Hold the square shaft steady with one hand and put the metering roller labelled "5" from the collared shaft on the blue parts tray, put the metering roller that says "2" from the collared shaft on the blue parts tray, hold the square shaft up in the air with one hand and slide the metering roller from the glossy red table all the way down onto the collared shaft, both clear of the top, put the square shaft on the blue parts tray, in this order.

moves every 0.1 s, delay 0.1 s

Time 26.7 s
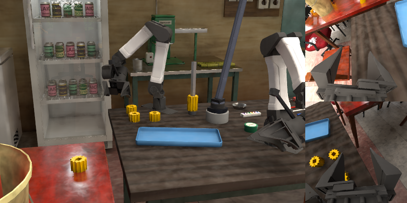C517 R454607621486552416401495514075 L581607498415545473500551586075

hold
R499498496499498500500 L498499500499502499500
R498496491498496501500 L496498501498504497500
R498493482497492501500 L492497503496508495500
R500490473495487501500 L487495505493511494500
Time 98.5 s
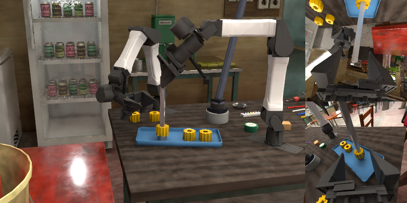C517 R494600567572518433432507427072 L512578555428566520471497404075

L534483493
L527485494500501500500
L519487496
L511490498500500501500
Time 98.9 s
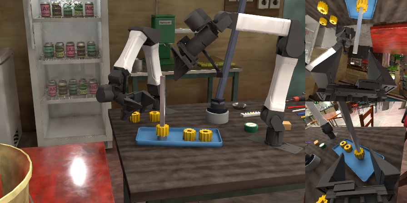C517 R494600567572518433432507427072 L522571553428566520471497404075

hold
hold
hold
hold
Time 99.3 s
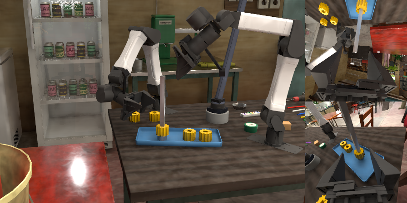C517 R494600567572518433432507427072 L523571552428566520471497404075

hold
hold
hold
hold
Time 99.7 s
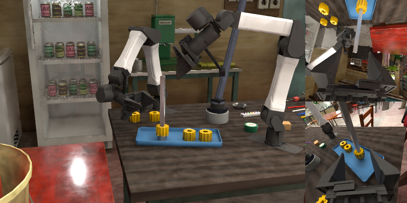C517 R494600567572518433432507427072 L523571552428566520471497404075

hold
hold
hold
hold
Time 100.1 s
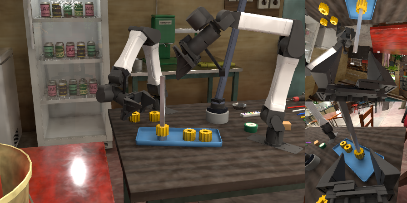C517 R494600567572518433432507427072 L523571552428566520471497404075

done
